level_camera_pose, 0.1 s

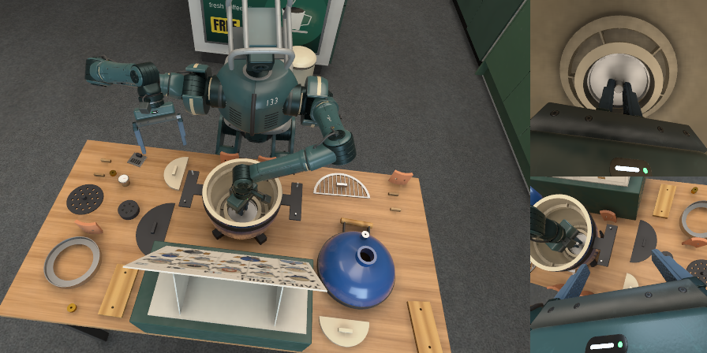R -263 802 639, 18 83 -52, -95 0 -32, 110. L -23 1053 559, 0 100 -1, -59 -1 -81, 16. Base. Camera 1879, 5 83 56, 100 -5 0
R434700410518583448405500468110 L494763390500600499441499419016 B500500500

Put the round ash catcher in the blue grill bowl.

L494763390500600499441499419028
